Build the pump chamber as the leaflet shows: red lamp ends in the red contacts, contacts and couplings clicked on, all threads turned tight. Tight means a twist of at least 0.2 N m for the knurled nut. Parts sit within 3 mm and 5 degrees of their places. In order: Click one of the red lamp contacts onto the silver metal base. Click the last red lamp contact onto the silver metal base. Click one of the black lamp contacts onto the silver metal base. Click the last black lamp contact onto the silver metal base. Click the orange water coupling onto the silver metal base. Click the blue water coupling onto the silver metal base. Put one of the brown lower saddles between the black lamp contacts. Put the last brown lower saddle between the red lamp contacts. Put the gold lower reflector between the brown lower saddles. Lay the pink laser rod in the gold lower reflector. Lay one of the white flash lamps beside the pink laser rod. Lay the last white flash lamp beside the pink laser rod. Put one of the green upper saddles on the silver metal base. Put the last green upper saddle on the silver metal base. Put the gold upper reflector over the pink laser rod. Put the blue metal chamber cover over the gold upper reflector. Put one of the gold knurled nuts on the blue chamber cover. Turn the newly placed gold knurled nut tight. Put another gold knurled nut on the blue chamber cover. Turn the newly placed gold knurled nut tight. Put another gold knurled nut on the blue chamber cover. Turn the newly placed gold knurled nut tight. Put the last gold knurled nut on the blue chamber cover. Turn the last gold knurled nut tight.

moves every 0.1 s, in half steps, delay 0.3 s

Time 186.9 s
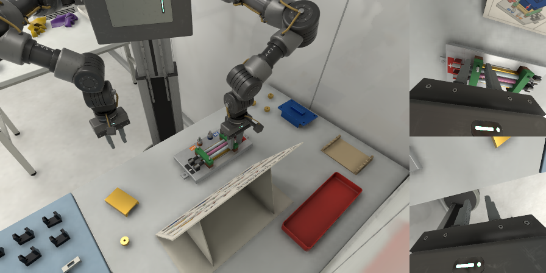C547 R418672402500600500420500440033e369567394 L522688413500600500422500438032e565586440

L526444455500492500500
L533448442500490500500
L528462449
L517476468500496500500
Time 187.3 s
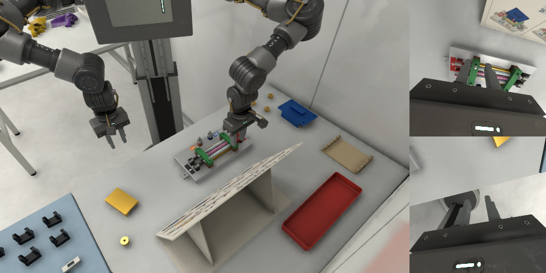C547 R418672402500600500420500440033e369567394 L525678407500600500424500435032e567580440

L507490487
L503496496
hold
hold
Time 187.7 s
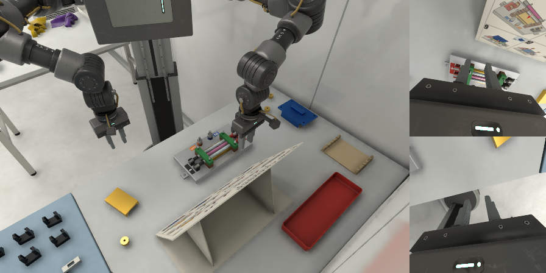C547 R418672402500600500420500440033e369567394 L529672399500600500426500432032e566576439

L500500500
B500500495
B500500488
B500500478
B500500469
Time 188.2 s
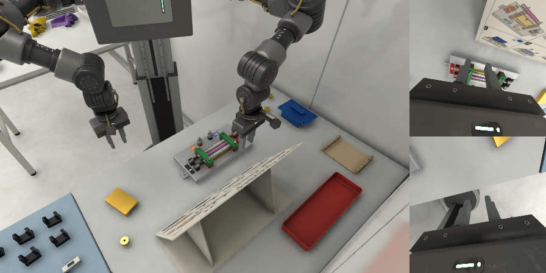C547 R418672402500600500420500440033e369567394 L529672399500600500426500432032e566576439

R496500500 L495498498 B500500461
B500500453
L497500499 B500500446
R498500501 B500500439
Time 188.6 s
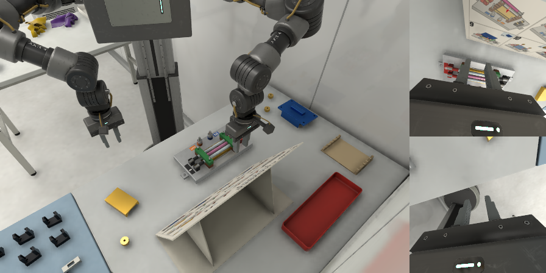C547 R410672403499600500416500446033e358567400 L521672393500600500421500438032e559576428

B500500434
B500500430
R498500501 L498498501e495494496 B500500425
B500500422
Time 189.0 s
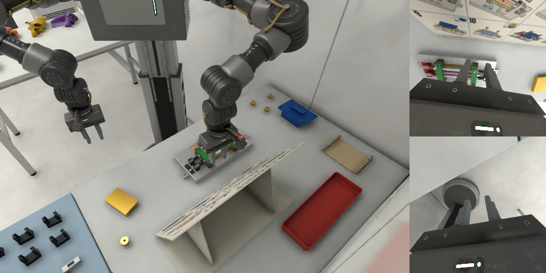C547 R391672409500600500408500461033e339567416 L498672380500600500412500452032e540576407

L498498501 B500500419
B500500420
B500500419
B500500419
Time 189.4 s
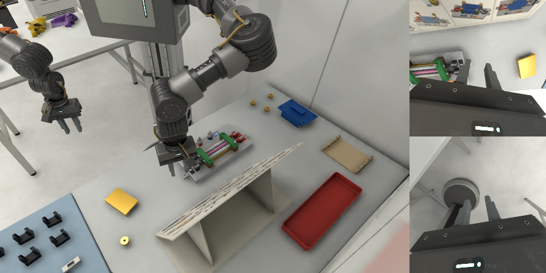C547 R367672422500600500401500484033e318567441 L465672369500600500403500474032e511575385

B500500423
B500500425
B500500428
B500500434
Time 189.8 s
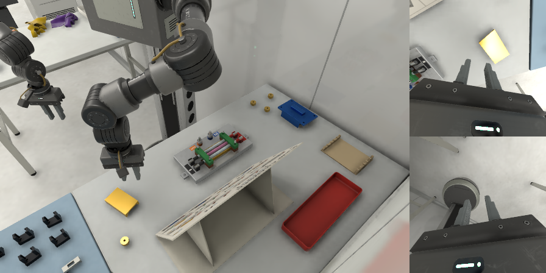C547 R346672442500600500400500508033e303567472 L428672366500600500400500498032e477575370

B500500440
B500500445
L502500499 B500500452
B500500460
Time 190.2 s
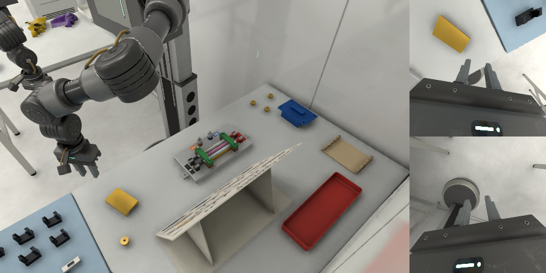C547 R332672462500600500404500529033e297567500 L396672371500600500402500519032e446575365

L502500499 B500500468
L504500498 B500500477
R503500496 B500500486
L504500498 B501500495
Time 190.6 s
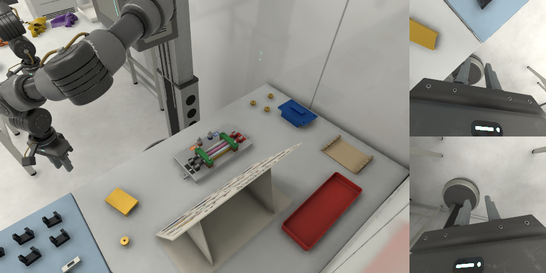C547 R326672477500600500409500542033e296567518 L376672378500600500406500533032e427575364

B507500499
B517500501
B530500500
B541500500
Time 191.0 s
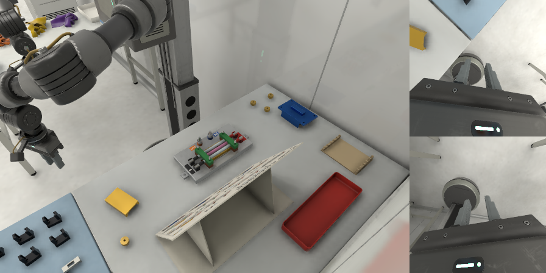C547 R325672481500600500411500545033e295567520 L372672380500600500407500536032e423575364

R491504496 B550500500
B556500500
B559500500
B560500500
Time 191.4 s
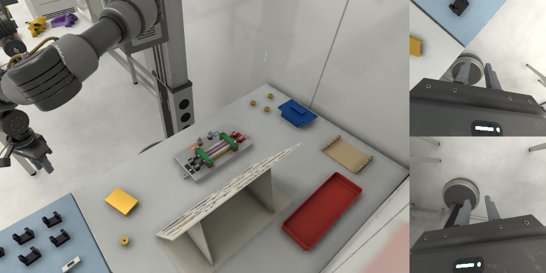C547 R313672472500600500411500545033e281567510 L360672371500600500407500536032e409575354

B558500500
B553500500
B546500500
L504498503 B537500500
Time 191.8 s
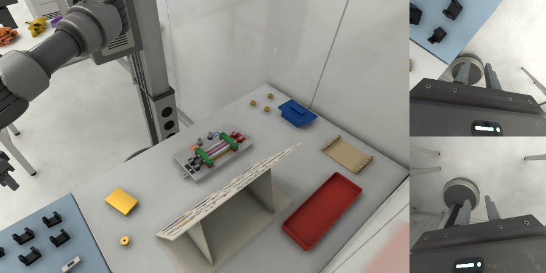C547 R292672457500600500411500546033e260567496 L338672356500600500407500536032e388575339

B525500500
B512500500
B503500501
B499500506
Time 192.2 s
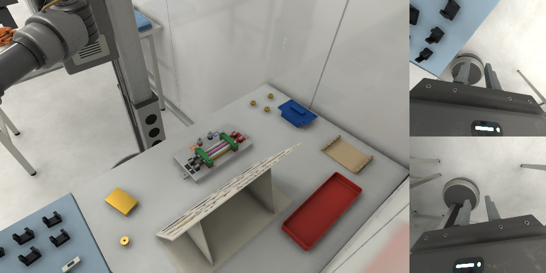C547 R276673446500600501411500546033e247567486 L323672345500600500407500536032e374575330

B499500512
B500500518
B500500523
B500500529
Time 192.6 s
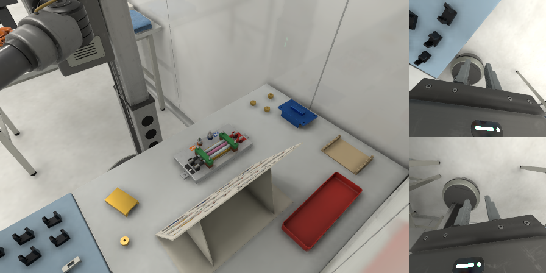C547 R276672445500600500410500544033e246567483 L324672344500600500406500535032e377575329

B500500534
R504498500 L505498502 B500500539
B500500544
B500500549
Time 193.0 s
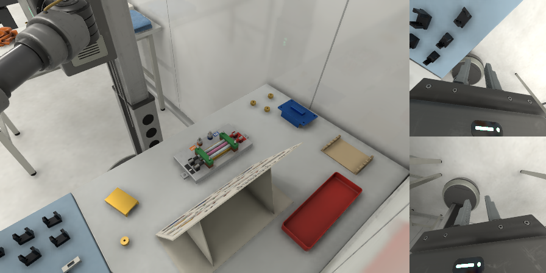C547 R278672436500600501407500538033e247567472 L334672339500600500404500528032e389575329

B500500553
B500500558
B500500561
L503498501500498500500 B500500566
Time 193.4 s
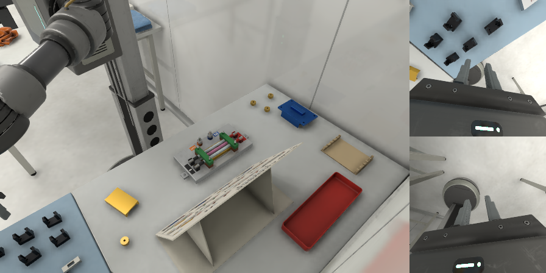C547 R286672421500600500403500524033e250567451 L355672334500600500401500514032e412575331

B500500569
B500500573
B500500576
B500500577
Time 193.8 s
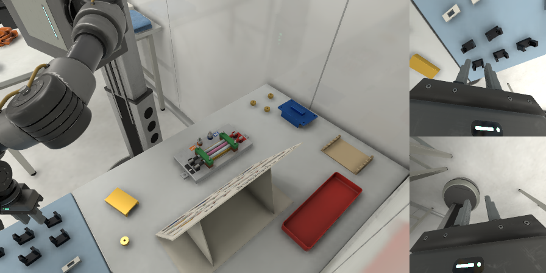C547 R299672404500600500400500505033e258567425 L383672331500600500400500494032e441575339

B500500580
B500500582
B500500582
L501500502 B500500585
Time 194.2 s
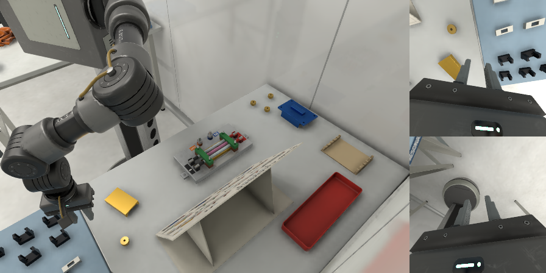C547 R319672386500600501402500482033e275567397 L418672334500600500404500471032e473575356

B500500584
B500500586
R503498501 B500500585
B500500586
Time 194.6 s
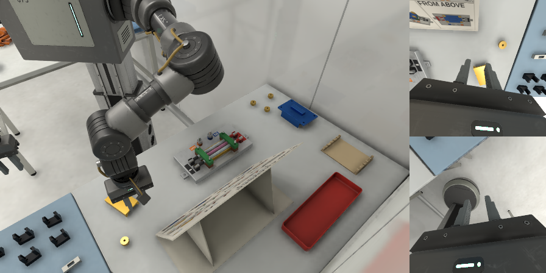C547 R346672372500600500409500458033e300567371 L454672347500600500415500448032e502575383

B500500585
R498500501 B500500583
B500500581
B500500581
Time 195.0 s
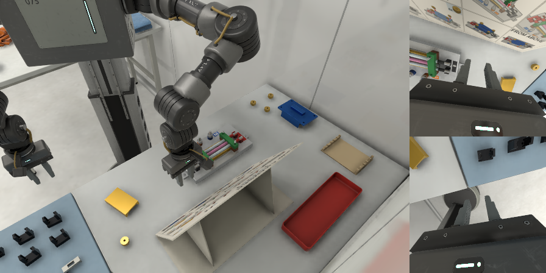C547 R375672366500600500423500436033e331567353 L487672370500600500431500428032e523575416

B500500577
B500500575
B500500573
B500500568
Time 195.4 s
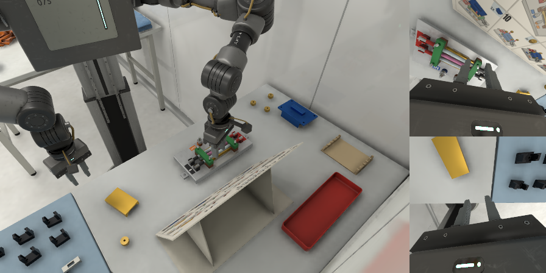C547 R404672367499600500441500419033e363567344 L510672398500600500451500413032e534575451

B500500565
B500500562
B500500557
L499498498 B500500554
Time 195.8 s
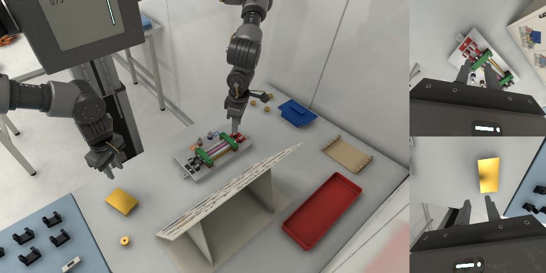C547 R428672374499600500460500408033e393567343 L525672427500600500471500404032e537575484

B500500548
R497500499 B500500544
B500500538
B500500533
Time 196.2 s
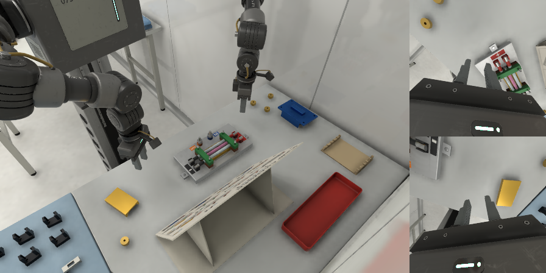C547 R445672382499600500477500403033e415567346 L533672452500600500487500401032e535575509

L499500498 B500500528
R499500498 L499500498 B500500522
B500500517
L498500496500502500500 B500500511
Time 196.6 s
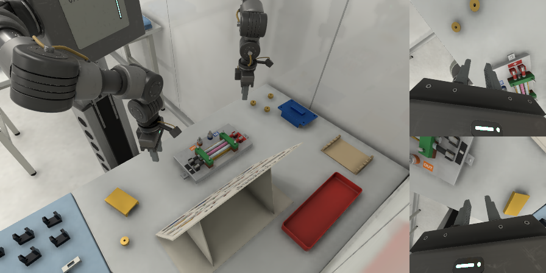C547 R456672390500600500488500401033e429567349 L535672469500600500499500400032e531575524

R497500499 B500500506
hold
R499500498
hold
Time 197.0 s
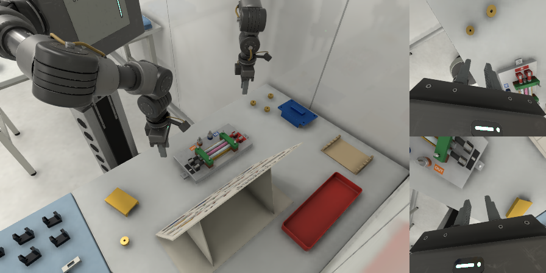C547 R460672393499600500492500400033e434567351 L535672475500600500502500400032e529575529

hold
R499500498500500500540
R492504493500504500540
R480508483500508500540
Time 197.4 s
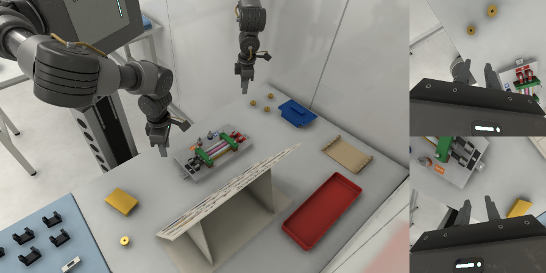C547 R460672393500600500492500400033e434567351 L535672475500600500502500400032e529575529

R466516468500514500528
R451522453500520500500
R437528445500524500500
R431530437500526500500
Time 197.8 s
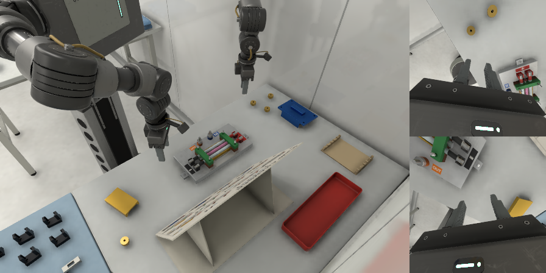C547 R457673390500600500488500401071e430568347 L535672475500600500502500400032e529575529

R431530437500528500500e412538440
R431530437500528500500
R431532437499528498500
R435532439499526498500e403538460
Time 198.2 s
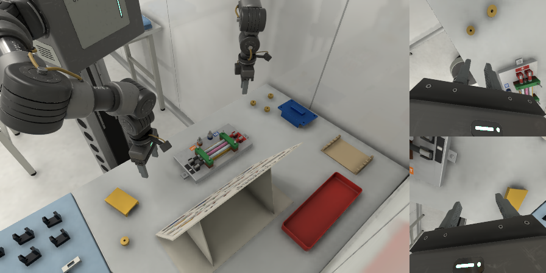C547 R444679378499600500470500404077e415575335 L535672475500600500502500400032e529575529

R447532451500522500500e417538471
R464530465500516500500
R481524481
R493518495500502500500
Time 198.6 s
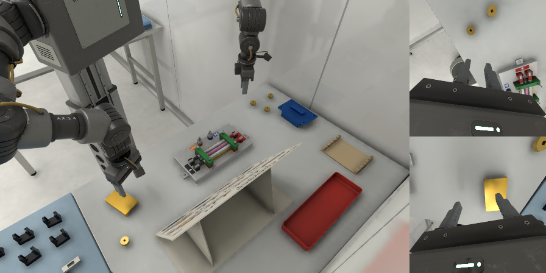C547 R430686365500600500452500412077e395582327 L535672475500600500502500400032e529576529

R500510500
hold
hold
hold
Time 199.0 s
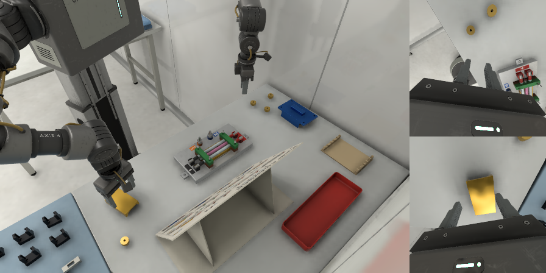C547 R426691361500600500447500415077e392585326 L535672475500600500502500400032e529576529

R491492496500502500500
R485488492500504500500
R486500489
R489518492500502500500
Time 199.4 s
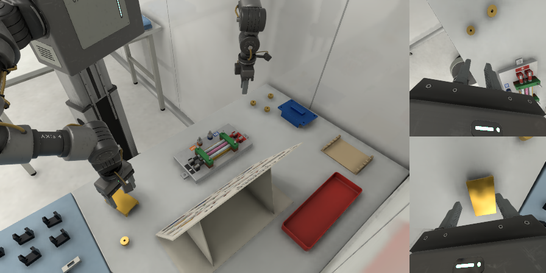C547 R426691361500600500447500415077e391585326 L535672475500600500502500400032e529576529

R494534497
R499540498
R500532500
R501518502500500500460
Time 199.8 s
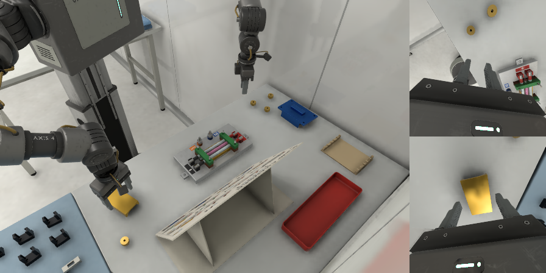C547 R423693359500600500445500416077e388587325 L535672475500600500502500400032e529576529

R500508500499500498460
R498504501499500498460
R498502501500500500460
R498500501500500500490
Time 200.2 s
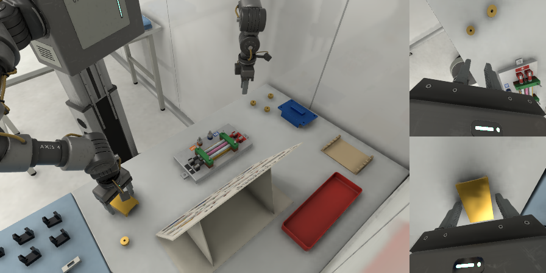C547 R423699359500600500445500416072e389590326 L535672475500600500502500400032e529576529

R500500500500500500490
R500500500501500502490
hold
hold
hold
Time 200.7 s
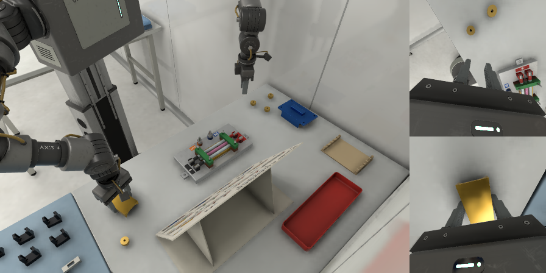C547 R423699359500600500445500416059e388590326 L535672475500600500502500400032e529576529

R501490502
R504478503
R514458509498494501500
R528442519499484498500
R548434531500474500500e556452512
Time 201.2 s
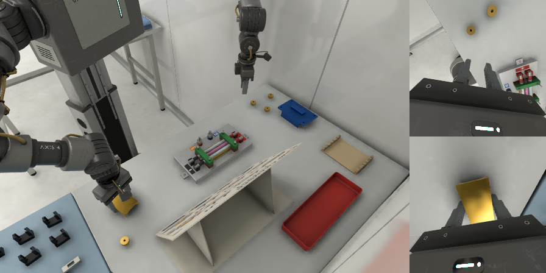C547 R423697360500600500445500416059e389589326 L535672475500600500502500400032e529576529

R562432542501468502500
R571432546498464501500
R571440546498464501500
R578454550500462500500
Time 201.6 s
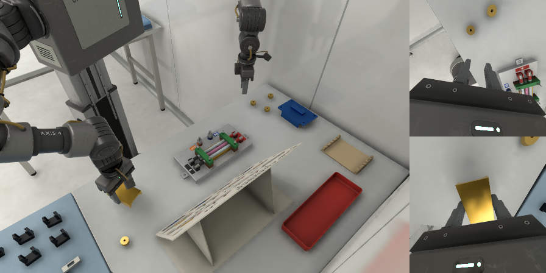C547 R431685364500600500458500409059e399580328 L535672475500600500502500400032e529575529

R582468554500462500500
R585484555500464500500
R590494557500464500500
R591500559502462499500e579494565
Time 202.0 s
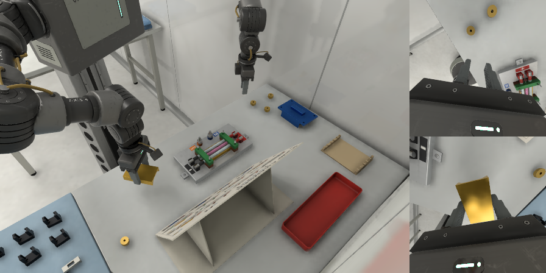C547 R447674375500600500484500401059e416573336 L535672475500600500502500400032e529575529

R592500560502462499500
R589498559499464498500
R587498559499464498500
R589498558499462498500
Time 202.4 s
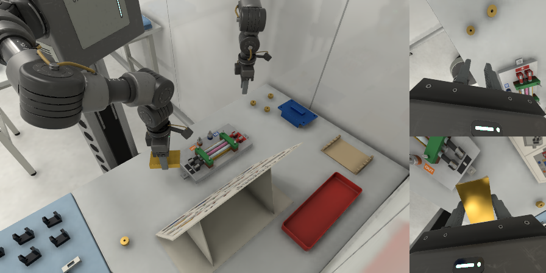C547 R466673387500600500512500401059e434572350 L535672475500600500502500400032e529575529

R591498559500462500500
R590500557500464500500
R588500556501466497500
R575508549501470497500
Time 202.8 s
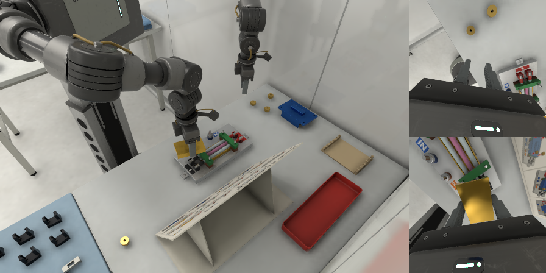C547 R485673400500600500539500408059e447573368 L535672475500600500502500400032e529575529

R559518539499476498500
R534532523499484498500
R515540508
R502538499
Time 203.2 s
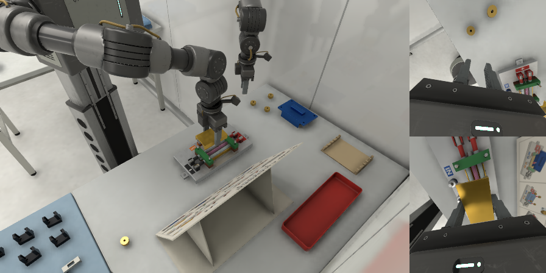C547 R503674411500600500560500420059e456576388 L535672475500600500502500400032e529575529

R499524498e499528503
R496514497
hold
hold
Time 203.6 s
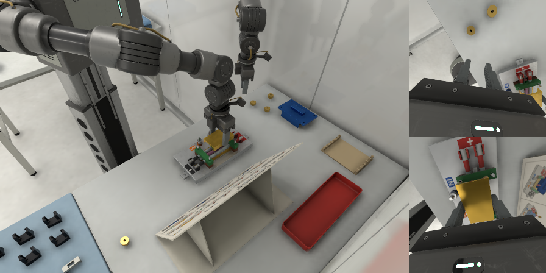C547 R506681413501600500564500423059e456582391 L535672475500600500502500400032e529575529

hold
R499498498
R496490497
R495482496
